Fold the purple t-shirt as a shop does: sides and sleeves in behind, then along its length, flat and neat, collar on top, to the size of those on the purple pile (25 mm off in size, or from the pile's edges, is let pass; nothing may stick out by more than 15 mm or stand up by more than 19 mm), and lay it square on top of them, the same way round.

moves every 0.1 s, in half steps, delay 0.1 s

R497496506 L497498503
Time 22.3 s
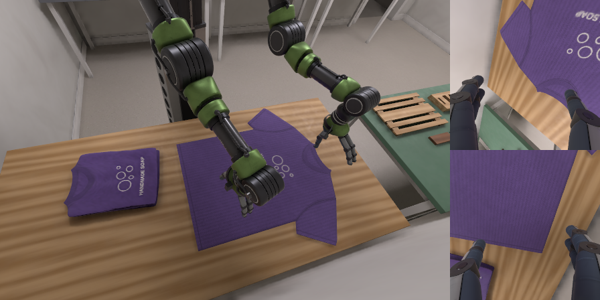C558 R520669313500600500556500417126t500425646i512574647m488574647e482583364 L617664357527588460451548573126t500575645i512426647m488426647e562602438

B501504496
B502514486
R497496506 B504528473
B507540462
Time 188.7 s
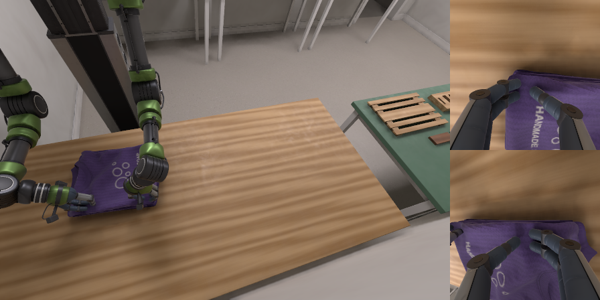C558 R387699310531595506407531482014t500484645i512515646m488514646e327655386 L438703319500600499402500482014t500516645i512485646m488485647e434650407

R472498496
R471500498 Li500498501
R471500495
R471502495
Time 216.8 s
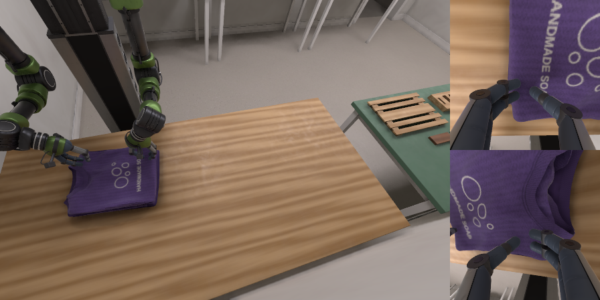C558 R373692353530595506406530482014t500484645i512515646m488515646e314660427 L430697363500600499402500482014t500516646i512485647m488485647e423660448

R570496539 L494496531
R570498539 L493498533
R569500536 L495504534
R568502538 L494506531
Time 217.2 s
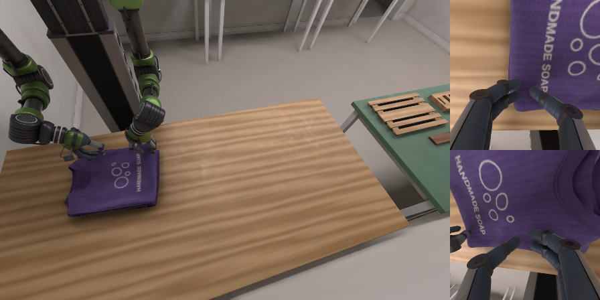C558 R388692360529595506406530482014t500484645i512515646m488515646e311660426 L428696369500600499402500482014t500516646i512485647m488485646e421660454

R570504539 L494508527
R568508538 L495512520
R565514536 L498522515
R550520530 L499528511
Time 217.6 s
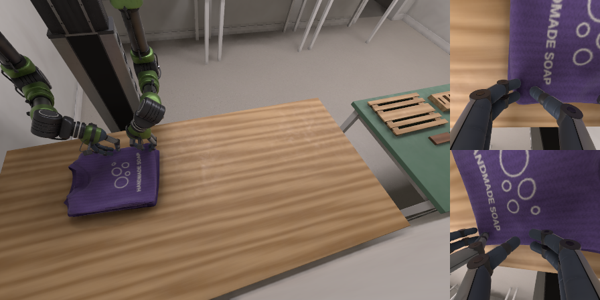C558 R399693366529595506406530482014t500484645i512515646m488515646e310660424 L428698373500600499402500482014t500516646i512485647m488485646e420660457

R526528519 L499526506
R503528506 L498520503
R488522500
R479514497
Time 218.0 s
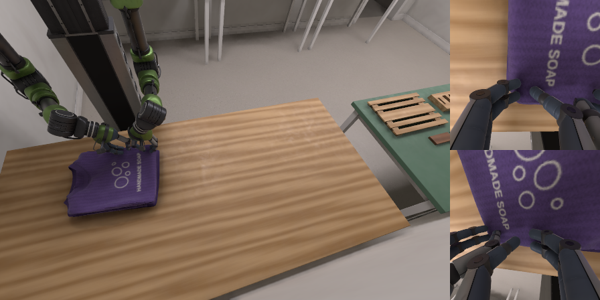C558 R405698370530595506406530482014t500484645i512515646m488515646e310660423 L428703374500600500402500482014t500516646i512485647m488486646e419660459

R470510497 Lm500499501
R463508496
R460504494
R458502493
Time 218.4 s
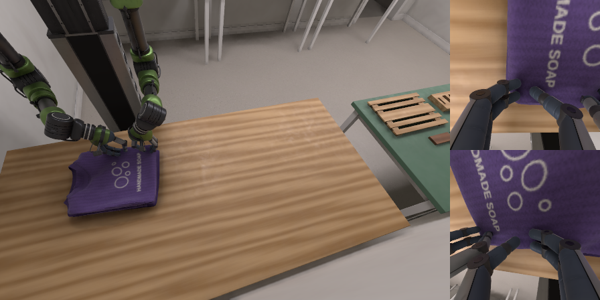C558 R400700369530595506407531482014t500484645i512515646m488515646e308659426 L428703374500600499402500482014t500516645i512485647m488485647e419660459

R460500494
R459500495
R460500494 Lm500499500
R460500494
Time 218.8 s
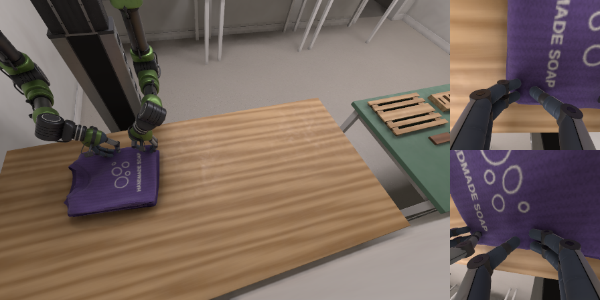C558 R393700367530595506407531482014t500484645i512515646m488515646e307659429 L428703374500600499402500482014t500516645i512485647m488485647e419660459

R460500494
R460498494
R460498494
R460500494
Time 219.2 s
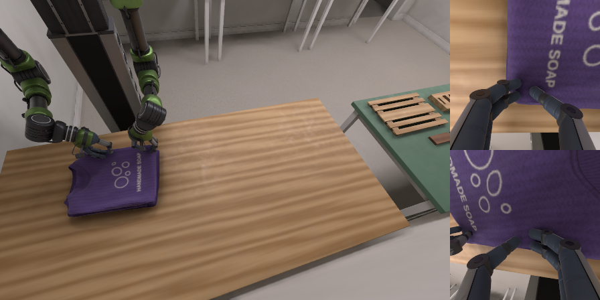C558 R386700366530595506407531482014t500484645i512515646m488515646e307658433 L428703374500600499402500482014t500516645i512485647m488485646e419660459

R460500494 Lm500498501
R459498495
R460496494
R460496494
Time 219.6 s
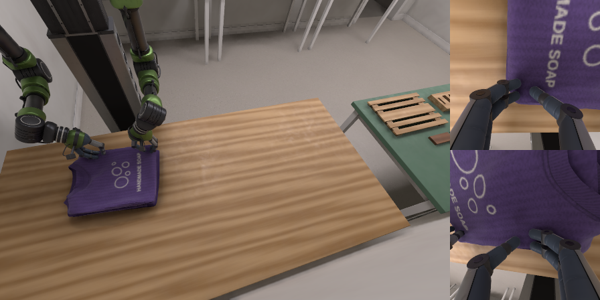C558 R378700365530595506407531482014t500484645i512515646m488515646e308658436 L428703374500600499402500482014t500516645i512485647m488485647e419660459

R460498494 Lm500499500
R460500494
R460500494
R460502494
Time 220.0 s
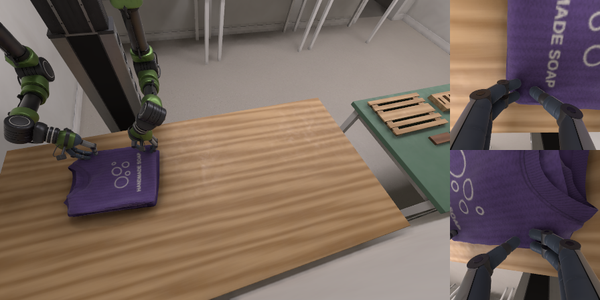C558 R371700363530595506407531482014t500484645i512515646m488515646e310658438 L428703375500600499402500482014t500516645i512485647m488485647e419660459

R460504494m500500501
R462506495
R470506497m500501501
R479506497
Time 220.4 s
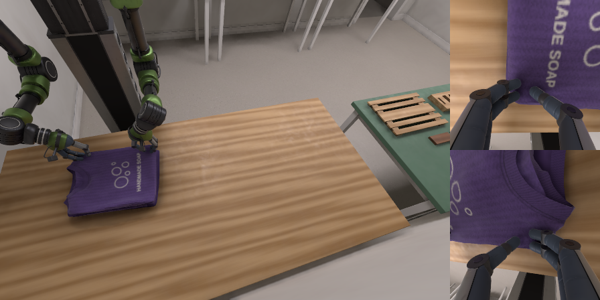C558 R364700362530595506407531482014t500484645i512515646m488514646e312657439 L428703375500600499402500482014t500516645i512485647m488485647e419660459

Ri500501501
hold
Li500500499
Lm500500501
hold
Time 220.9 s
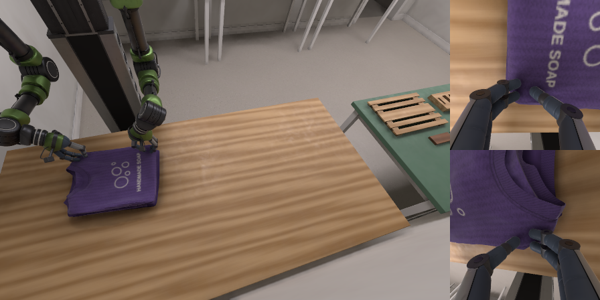C558 R361701361530595506407531482014t500484645i512515647m488515647e313657440 L428703375500600499402500482014t500516645i512485646m488485647e419660459

R499496502 Lt500499500
R500490500 Li500500501m500499500
R504484500
R510478499
R517476498 Lt500501500
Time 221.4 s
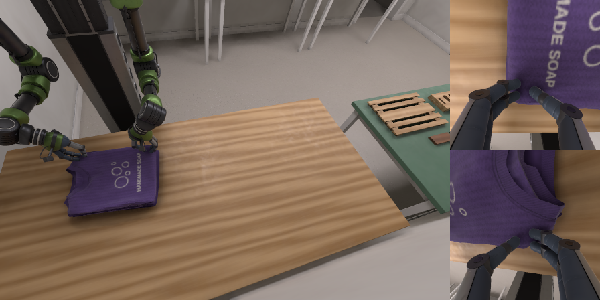C558 R362699361530595506406531482015t500484645i512515647m488515647e313658439 L428703375500600499402500482014t500515645i512485646m488485647e419660459

R525480496
R531488497
R533498498
R531506499
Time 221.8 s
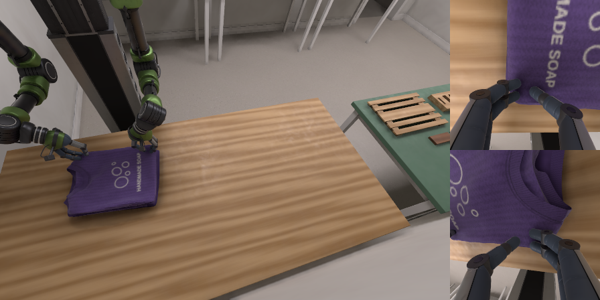C558 R366696360530595506406530482015t500484645i512515647m488515647e312658437 L428703375500600499402500482014t500516645i512485647m488485647e419660459

R523516499
R515522502
R508522502 Lm500500499
R503516504
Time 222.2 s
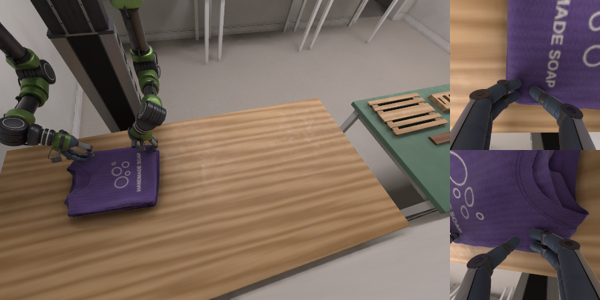C558 R370699360530595506406531482015t500484645i512515647m488515647e311658435 L428703374500600499402500482014t500516645i512485647m488485647e419660459

R498508503
R496504507
R497502510
R498500512 Lm500500501
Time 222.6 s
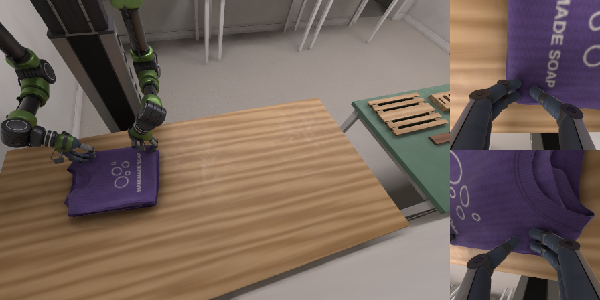C558 R371701360530595506406531482015t500484645i512515647m488515647e311658436 L428703375500600499402500482014t500516645i512485647m488485646e419660459

R498500512
R497500510m500501500
R497500510
Ri500500499
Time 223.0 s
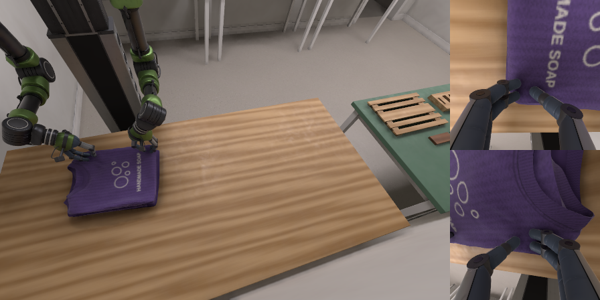C558 R370701362530595506406531482014t500484645i512515647m488514647e310658438 L428703375500600499402500482014t500516645i512485647m488485647e419660459

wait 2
Lt500501501
hold
Ri500501501
Rm500502500
hold
Rt500497500i500504501m500505501 Lt500502500i500498501m500497501
R499490502t500489500i500513500m500515500 L499492502t500512500i500488501m500487501
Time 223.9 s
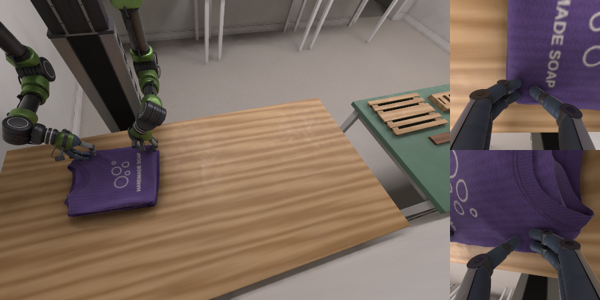C558 R370701363530595506406531482015t500483645i512515646m488515646e310658438 L428703375500600499402500482014t500516646i512485647m488485647e419660459

R499480502t500481500i500525500m500525500 L499482502496500503500t500523499i500477500m500476500
R497466501t500476500i500535498m500535498 L500466500493500505500t500533498i500466498m500466498
R496454500t500473499i500541495m500541495 L500452500490500506500t500539495i500469498m500471498
R495448493497500501500t500473499i500537495m500539494 L503444495487500507500t500529498i500474499m500475499
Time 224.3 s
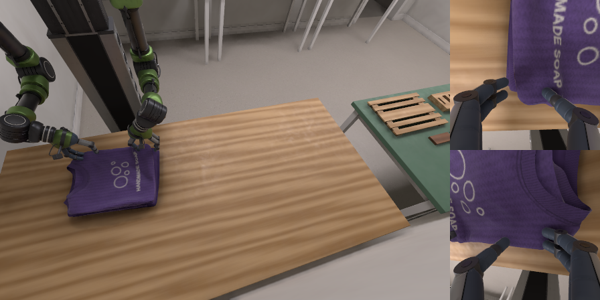C558 R370697363530595506406531482063t500462646i512542646m488542646e310658438 L428699374498600497402497482066t500542645i512460647m488459647e419660460

R495448484494500503500t500475500i500521500m500524499 L505446487486500508500t500520500i500479500m500479500
R493456471490500506500t500477501i500513503m500510504 L507450476484500507500t500516502i500479500m500478500
R494462462489500508500i500506503 L510456466484502507500t500510502i500485500m500485500
R493466455490500506500t500491500m500501503 L511462460485502506500t500506501
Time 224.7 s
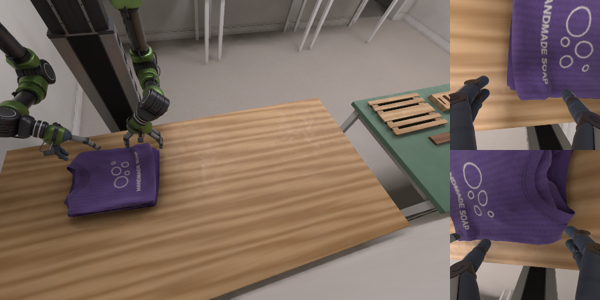C558 R369687358527596501406527481126t500429646i512574646m488574646e312659434 L429689370493599486402491483126t500573645i512428646m488428646e419660457

R495470451492500507500t500496499 L511466456487502507500
R496474450492500507500m500501500 L512470454487502507500
R496476450492500507500 L511472451485502506500
R497476448491500504500 L511474451488500505500
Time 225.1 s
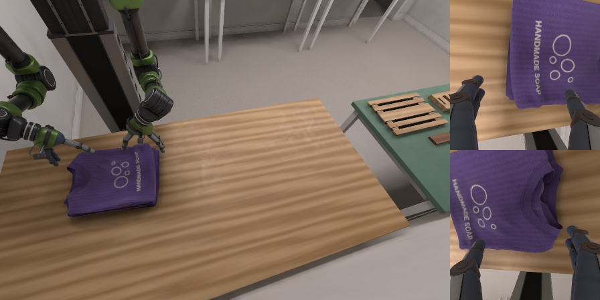C558 R368682348523597496405522480126t500425646i512575646m488574647e314660425 L431683361489597478402485485126t500575645i512426646m488426646e422660450

R499476449 L510474450494500503500
R501478450495502502500 L508474449
R502478448495502502500 L507476447502500501500
R503480446495500502500 L505478446
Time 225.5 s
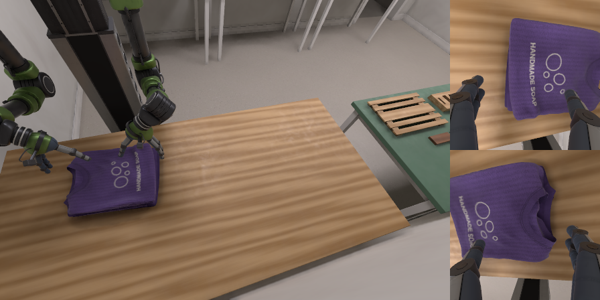C558 R368679340522597493404520479126t500425645i512575646m488574647e317660418 L432679353487596476402483485126t500575645i512426646m488426646e425660444

R503482446495500502500 L505480446502500501500
R504484447495500502500 L504482447502500501500
R506484448495500502500 L505484446502500501500
R509486448495500502500 L504486445503500499500
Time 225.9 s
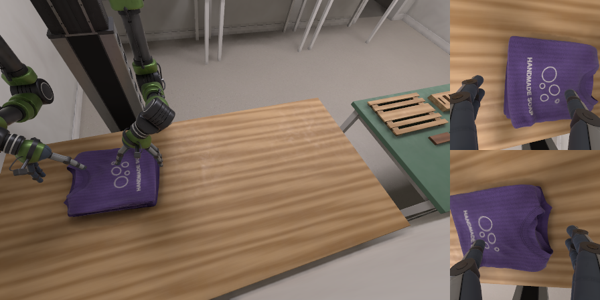C558 R369675328521597489404518479126t500425645i512575646m488574647e320660407 L434675341486597478403483485126t500575645i512426646m488426646e430658430

R509488448 L504488445503500499500
R508490454497500501500 L501490453502500501500
R506492464497500501500 L500494463502500501500
R502496480 L500496479
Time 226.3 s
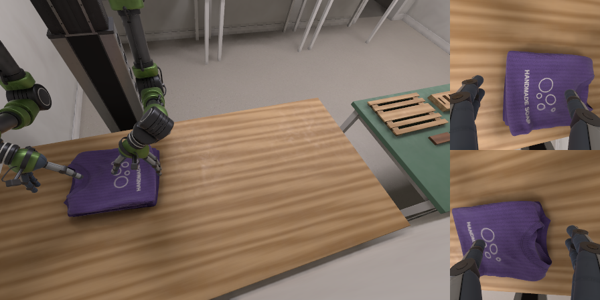C558 R370674320520597488404517478126t500425645i512575646m488574647e321659400 L434674333486597480403483485126t500575645i512426646m488426646e432656423

R501498494
L500498500
L499498502
R499498502
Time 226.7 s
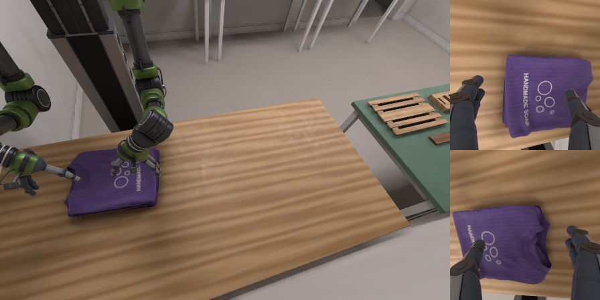C558 R370674318520597487404517478126t500425645i512575646m488574647e322658398 L434674331486597480403483485126t500575645i512426646m488426646e433655420

Rt500503500i500497500m500497500 Lt500497500i500503500m500503500
R500502500t500511500i500489500m500489500 L496500507t500489500i500511500m500511500
R502506501503500499500t500512500i500488500m500489500 L488500516502500501500t500488500i500512500m500512500
R505510503506500501500t500511500i500489500m500490500 L480502528504500505500t500489500i500511500m500511500
R505514503509500500500t500511500i500489500m500490500 L472504537506500506500t500489500i500511500m500511500
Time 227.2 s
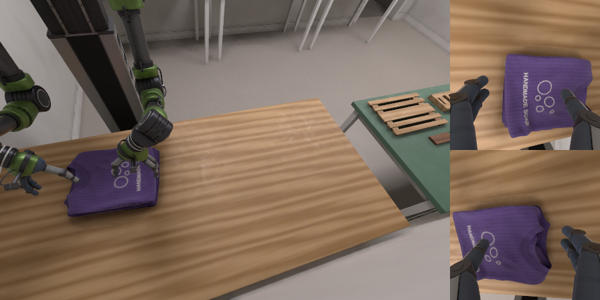C558 R371674318520597488404517478111t500436646i512563647m488563647e322658397 L433674332486597481403483485110t500564646i512437647m488437647e432656422

R508516502511500501500t500511500i500488500m500490500 L470506541506500506500t500489500i500511500m500511500
R506518501512500500500t500511500i500488500m500490500 L469508542508500507500t500489500i500511500m500511500
R506518501512500502500t500511500i500489500m500490500 L468510541508500507500t500489500i500511500m500511500
R506518501512500502500t500511500i500488500m500490500 L468512541508500507500t500489500i500511500m500511500
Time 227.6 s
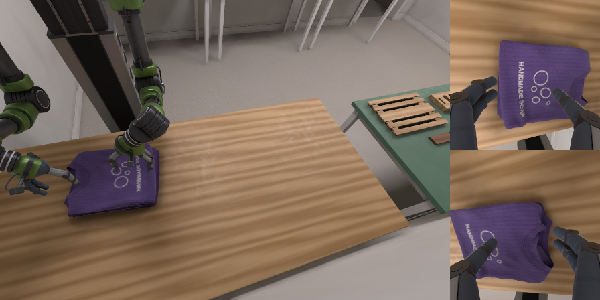C558 R372677318520598494404518479089t500447646i512551647m488553647e323658395 L428675338483597484403480484088t500553646i512448647m488448647e430657426

R506518501511500501500t500511500i500488500m500490500 L468514541508502507500t500489500i500512500m500512500
R504520500512500500500t500511500i500488500m500489500 L469516542508502507500t500489500i500512500m500512500
R503520499t500511500i500488500m500489500 L469516542508500507500t500489500i500512500m500512500
R503520499505500498500t500512500i500488500m500488500 L469516542507500508500t500488500i500512500m500512500
